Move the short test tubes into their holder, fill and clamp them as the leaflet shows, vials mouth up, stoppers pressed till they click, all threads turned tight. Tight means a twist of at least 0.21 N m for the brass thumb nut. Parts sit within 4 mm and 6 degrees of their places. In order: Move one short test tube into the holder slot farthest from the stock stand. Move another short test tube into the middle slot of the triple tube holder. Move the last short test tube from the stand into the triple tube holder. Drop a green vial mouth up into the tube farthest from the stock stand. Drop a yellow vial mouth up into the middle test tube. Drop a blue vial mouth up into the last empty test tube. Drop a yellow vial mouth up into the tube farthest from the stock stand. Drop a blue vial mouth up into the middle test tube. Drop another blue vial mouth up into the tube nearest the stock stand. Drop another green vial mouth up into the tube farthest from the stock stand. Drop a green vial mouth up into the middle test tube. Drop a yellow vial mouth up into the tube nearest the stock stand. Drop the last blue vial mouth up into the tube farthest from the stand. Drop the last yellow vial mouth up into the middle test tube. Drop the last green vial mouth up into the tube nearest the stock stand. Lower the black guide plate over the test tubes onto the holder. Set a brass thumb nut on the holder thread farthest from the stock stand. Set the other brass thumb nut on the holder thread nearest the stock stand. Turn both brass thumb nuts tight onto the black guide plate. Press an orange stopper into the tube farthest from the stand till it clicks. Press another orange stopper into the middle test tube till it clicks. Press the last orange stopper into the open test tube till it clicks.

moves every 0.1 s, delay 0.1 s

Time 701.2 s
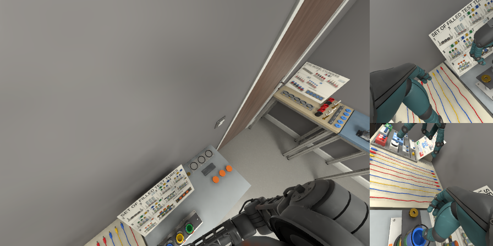C556 R475723203499600502400499494038t515520624i524573625m506573626r490540566e577651245 L438704162501600500560499420096t515512623i523394624m506394625r490460566e405581122

R531501545500512500500
R531501545500513500500e534490515
R530501545500513500500
R530504546500513500500
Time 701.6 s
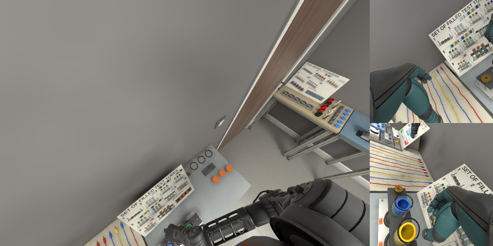C556 R488723222500600501401500511038t515520624i524573625m506573626r490540566e593647252 L438704162501600500560499420096t515512623i523394624m506394625r490460566e405581122

R531508544500514500500
R530511543500515500500
R529513543500515500500e520488506
R530515544500514500500
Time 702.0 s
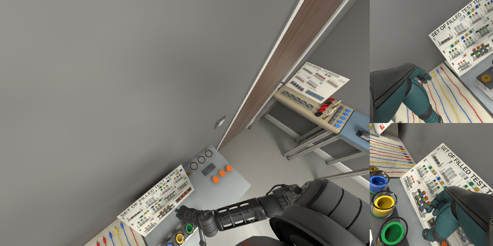C556 R501726241500600501405500531038t515520624i524573625m506573626r490540566e605641256 L438704162501600500560499420096t515512623i523394624m506394625r490460566e405581122

R530515544500514500500
R530515542500514500500
R529514543500514499500
R527515545500513499500e508493507
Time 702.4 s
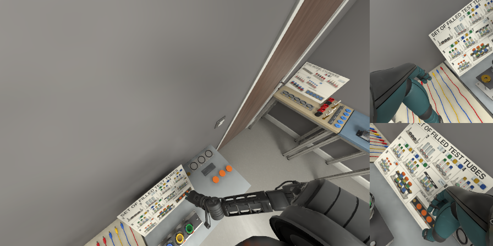C556 R514732260500600500414500551038t515520624i524573625m506573626r490540566e612637258 L438704162501600500560499420096t515512623i523394624m506394625r490460566e405581122

R524516546500513500500e504496508
R516518547500512500500
R506520547500511500500
R492522546500510500500
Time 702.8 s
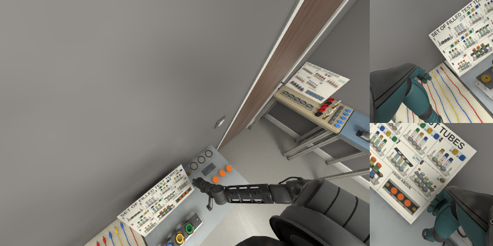C556 R524739279501600499425501566038t515520624i524573625m506573626r490540566e614635261 L438704162501600500560499420096t515512623i523394624m506394625r490460566e405581122

R479524541500510500500
R471524534500508500500
R469521526500506500500e458518505
R473516518501505500500e463513504
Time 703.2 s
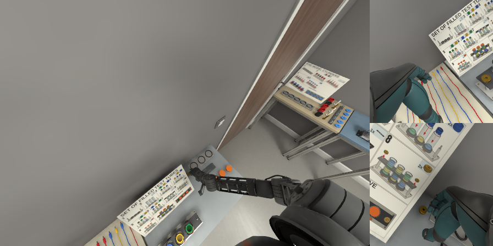C556 R517749297500600499435501576038t515520624i524573625m506573626r490540566e600642263 L438704162501600500560499420096t515512623i523394624m506394625r490460566e405581122

R480512511501503500500e472509502
R488507505
R495503502500501500500
hold
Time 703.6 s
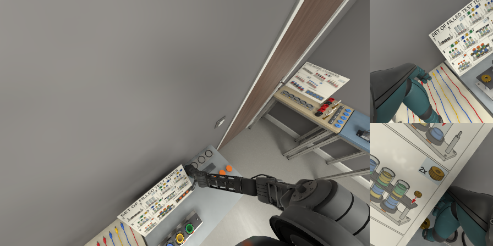C556 R508755303500600500438500579038t515520624i524573625m506573626r490540566e588647265 L438704162501600500560499420096t515512623i523394624m506394625r490460566e405581122

hold
hold
R501504500 L504500505500498500500t500489501i500515501m500512500
R501510500 L510502511500496500500
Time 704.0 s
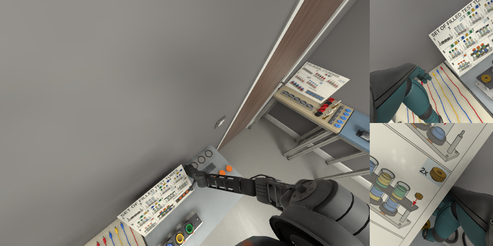C556 R507755303500600500439500579038t515520624i524573625m506573626r490540566e588647264 L438704162501600500560499420096t515512623i523394624m506394625r490460566e405581122

R500512501 L516509517500493500500t500486501i501512500m500512500
R500511501t500505500i500495500m500494499 L520517521500490500500t500488500i501511500m500512500
R500509500 L524523525501486500500t500488500i500512500m500512500
R501506499500500499500t500505500i500495500m500494500 L525525526500484500500t500488500i500512500m500512500
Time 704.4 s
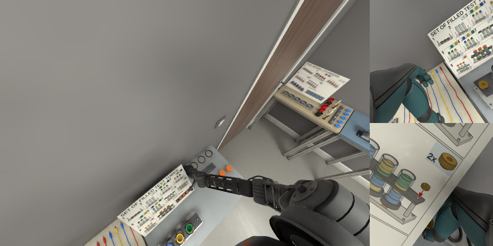C556 R507760303500600500439500579036t515521624i524572625m506572626r490540566e584648263 L444708169501600500568499426071t515496625i524412625m506409625r490460566e408591121

R500503500t500504500i500495500m500495500 L525525526500483500500t500489500i500510500m500512500e523551508
R500501500t500504500i500495500m500495500 L524524525500483500500t500490500i500505500m500507500e525549511
Rt500504500i500495500m500495500 L525525525500484500500t500498500i500504500m500505500e529547513
Rt501500500i500495500m500499500 L525525525499485500500t500497500m500503500
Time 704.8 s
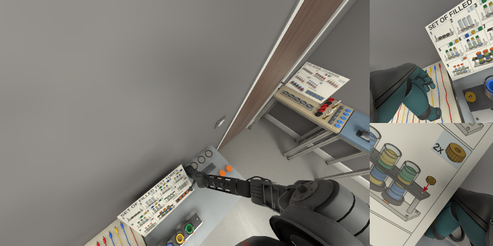C556 R508761303501600500439501579024t515526624i524565625m506565625r490540566e582648263 L455718180501600501583499445042t515483625i524426626m506424625r490460566e418613124

Rt501503499i499499499m500498499 L523523524500487500500t500499500m500502500
Rt501509498i499497499m500496498r500500499 L520519520500490500500t500493499i500504499m500504499r500500498
Rt501515496i499496498m500495497r500500497 L515514514500493500500t500498500i500501500m500502500r500499500
Rt500511498i499496499m500496499 L509509509500496500500i500499500m501500500
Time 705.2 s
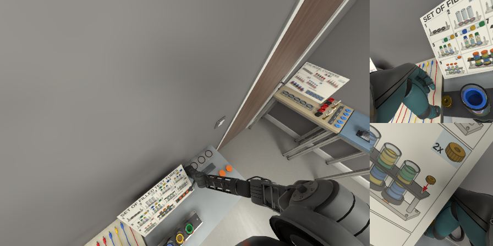C556 R508761303501600500439501579022t515527624i524564625m507564625r490540566e582648263 L465728190501600501592499462036t515479624i524429625m506427625r490460566e430629130

Ri499495499m499495499r500500497 L504505504r500500501
Rt500510498r500500497 Lm500499500
Rm500494498
R500499500t501511497i499494498r500500497
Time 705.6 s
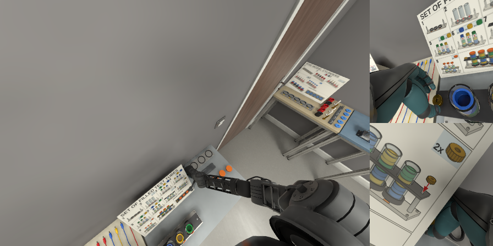C556 R508761303501600500439501579020t515528624i524564625m506563625r490541562e582648263 L467731192501600501594499465036t515479624i524428625m507428625r490460566e434632132

R501491500
R503482497500499500500r500501497
R513478487500497500500t501512497
R523479476500494500500r500501498
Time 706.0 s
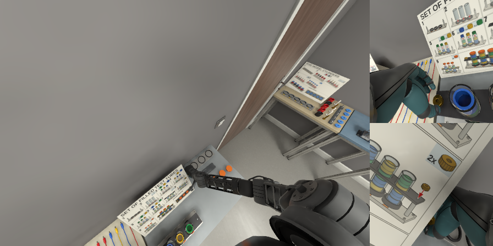C556 R508758302501600500439501579020t515528624i524563625m507563625r490541558e586647263 L467731192501600501594499465036t515479625i524428625m506428625r490460566e434632132

R531480468500490500500t501513496m499494497r500501499e545483498 L501500500
R533480464500488500500t501514496i499493498m499493497r500501499e545479500
R531480461499486500500r500501499
R526481457499485500500
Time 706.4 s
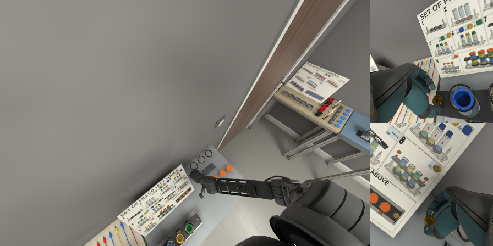C556 R520748290501600500429501570020t515528624i524563625m506563625r490542556e605640263 L467731193501600501594499465036t515479625i524428625m506428625r490460566e434632132

R520481455500484501500
R514481452500484501500
R507480451500484500500e517486503
R500480451500483500500e511490505
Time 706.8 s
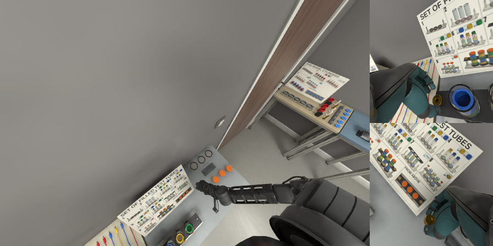C556 R529740270500600500415500552020t515529624i524563625m506563625r490543556e618632261 L467731192501600501594499465036t515479625i524428625m506428625r490460566e434632132

R493480452500484500500e504495503
R487481451499485500500
R482481453499487500500
R480483456500488500500
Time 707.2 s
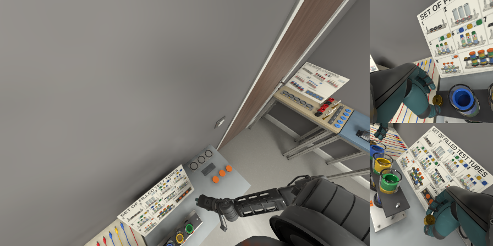C556 R527731249501600500405501531020t515529624i524563625m506563625r490543556e621629262 L467731192501600501594499465036t515479625i524428625m506428625r490460566e434632132

R483496464500491500500
R487509474500495500500
R493516486499498500500
R498516495499499500500
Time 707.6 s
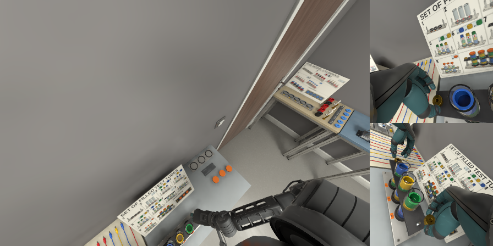C556 R520729234500600500402500518020t515529624i524563625m506563625r490543556e616634258 L467731193501600501594499465036t515479625i524428625m506428625r490460566e434632132

R500510501
R500503501
hold
hold
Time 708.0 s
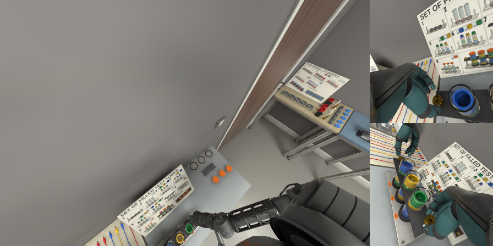C556 R519734233500600499401501517020t515529624i524563625m506563625r490543556e614636256 L467731193501600501594499465036t515479625i524428625m506428625r490460566e434632132

R500502500499500500500 L500503500499493500500t500498500
R500505500499500499500 L500505499499486500500t500499500i500501500m500501500
R500507500499500499500 L501506500500484500500
R500507499 L499506500500484500500e511509505
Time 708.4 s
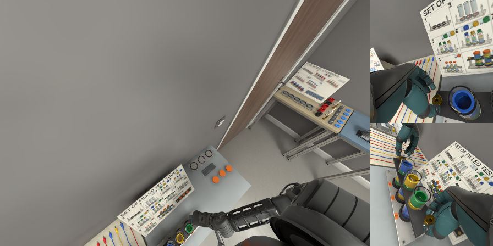C556 R519735233501600499401501517020t515529624i524563625m506563625r490543556e614636257 L467732192501600500597499474035t515477624i524428625m506428625r490460566e437634132

R500507500 L499507500500483500500e511509506
R500506500 L499506500500483500500
R501503500501500500500 L501506499499484500500
R501500500502500501500 L500506500499485500500t500495500i500505500m500505500
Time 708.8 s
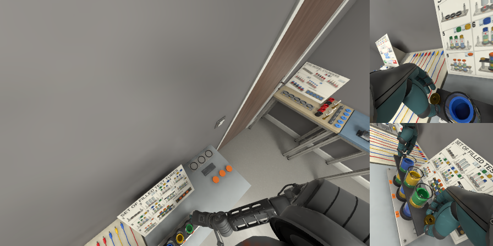C556 R519737233501600498401502517020t515529624i524563625m506563625r490543556e613637256 L467734192501600500600499499034t515477624i524429625m506429625r490460566e442637134

L500506500500490500500
L500505500t500495500i500505500m500505500
Lt500495500i500505500m500505500
Lt500495500i500505500m500505500
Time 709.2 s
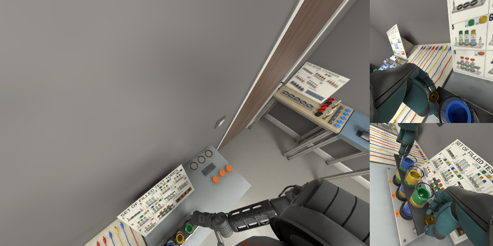C556 R519738233500600500401500517020t515529624i524563625m506563625r490543556e613637255 L467737192501600500599499513025t515473625i524433625m506433625r490460566e446639135

Lt500501500i499500500m500505500
Lt500497499i499502499m500501499
Lt501491497i499505498m500503498r500500498
Lt501485496i500507498m500504497r500500497
Lt501489498i500506499m500504499
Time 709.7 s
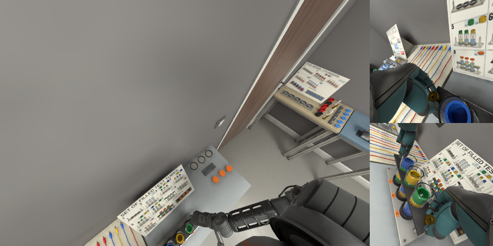C556 R519738233500600500401500517020t515529624i524563625m506563625r490543556e613637255 L467737192501600500599499513020t515471624i524435625m506437625r490460565e446639135

Lt501490498m500504499r500500497
R500499500500513500500t500518494i498490497m500491496e501501481 L500500501500513500500t501485496i498508498m500506498r500500497
R500499500500536500500t501520494m500490496 L501500501500536500500t502484495i498509497m500507497
R500499500500553500500i498489496e491500423 L501500501501553500500t502483495i498510497m500508497r500499497e462483498
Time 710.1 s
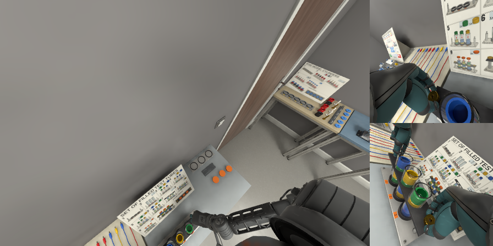C556 R519737233500600500405500531019t514529624i524563625m506562625r490543556e613637252 L467737192501600500600499499019t514470624i524435626m506437625r490460561e444639135

R500499500500559500500 L501500501501559500500i499510497
R500499501500560500500e467501433 L502499502501559500500r500499497
R500499500501560499500e460505453 L502499502500559500500r500499497
R500499500501559499500e456508469 L503500502500559499500
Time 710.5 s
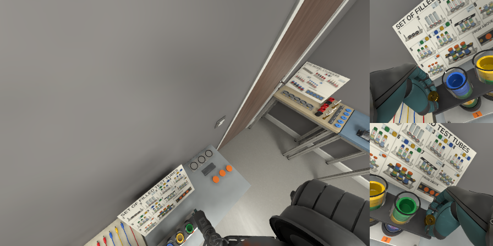C556 R519737233500600499461501592019t512529624i524563625m506563625r490543556e606637221 L467737192500600500564500424019t514470624i524435625m506436625r490459558e428630134

R500499501500559499500e453508476 L503500501500559499500t504482494m500509496r500499499
R500499500500546499500t502510497i499495498m500495498e462506485 L503499500501545499500t502490498i499505499m500504499
R500499500500522499500t500501500i500501500m500500501 L503500500500521498500t501500500i500499500m500499500r500501501
R500499500500493500500t501498500i500502500m500502500 L504500501500492498500t500502500i500498500m500497500r500501501
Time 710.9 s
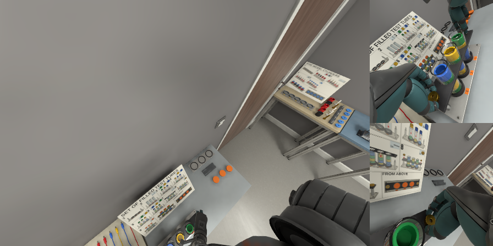C556 R519737233500600500532500595020t512529624i524563625m506563625r490543556e588640211 L466737192499600501497500400020t514471625i524436626m506437625r490457556e415621137

R500499500500465500500t501496500i500504500m500503500 L503500501500464499500t500503500i500496500m500496500
R501500500500448500500 L502500501500446499500t501502500m500497500e529522493
R501500500500442500500t500498500i500502500 L500501500500441500500i500498500m500498500
R500500500500441500500m500501500r500499502e539497558 L498501499499440500500t500501500
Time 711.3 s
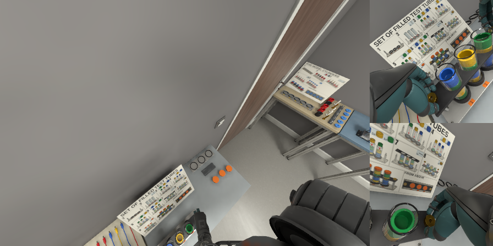C556 R519737233501600500479501598027t513525624i524567625m506567625r490543556e597640219 L468737193502600501548500412027t514474625i524432626m506432626r490458557e420625135

R500500499500442501500t501500500m500502500r500499505 L498501498499440500500t501501500r500501504
R500501500499442501500t503506501i500496501m500495500r500498510 L498501499499440501500t501493500i500505500m500501500r500501509e541524502
R501501500499442500500t502505501e511494573 L498501497499439501500t501493500
R501500502499454500500t501505500i500495500r500499505 L499500497499452501500i500505500
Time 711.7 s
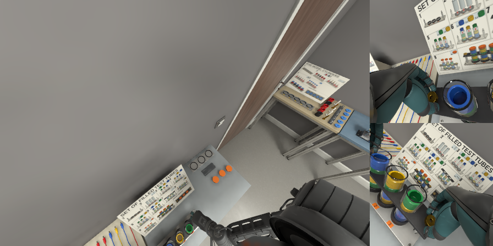C556 R519738232501600500412501548024t514527625i524566626m506565626r490541563e611639244 L467737193502600501598499478024t514471625i524434626m506431626r490460563e436635134

R501499502499476500500t500501499i500493499m501500499 L499500497498475501500t501496499i500502500m500503499
Rt500508498i499495499m500498499 L499500496498491501500t502488496i499505498m500507497r500500498
R500500498499498500500t501516495i498491497m500494497r500500498 Lt503480493i498509497m500510496r500500497
R500500499499512500500t503523493i497488496m499490496r500500497 L500500497500511500500t503478493i498510497
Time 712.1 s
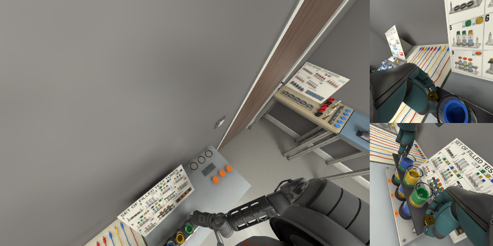C556 R520737233501600500402501518021t514528625i524564626m506563625r490540566e611637260 L467737193501600500599499512021t515470625i524435626m506433625r490459565e445639135

R499500499500536500500t503523493i498487496m500490496r500500497e502504452 L499500498500535500500t502478492i498511496m499509497r500500497
R498500498500553500500i498487496r500500497 L500499498500552500500t502482494i498510497m500508498r500500497
R498500499500559501500t504522493r500500497 L499499499500558501500t501481493i498511496m500509497e458479499
R499500500501560500500t506523493r500500497 L500499500500559500500t500480493r500499497
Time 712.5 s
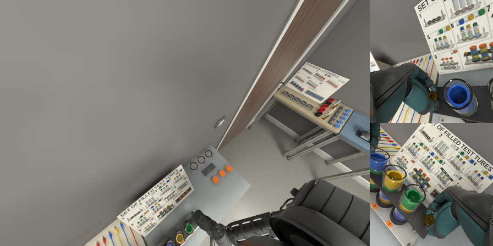C556 R519738233501600499425501567018t512530624i524563626m506562625r490540562e611639244 L467737193501600500591499459019t516468624i524435625m506434625r490459561e437635134

R499499500501560500500r500500497e464504440 L500499501500560500500
R498499500501560500500 L500499501501560499500r500499497
R498500501501559500500t507523492r500501497 L501499501501559499500
R498500500500546499500 L500499501501546499500e474482509
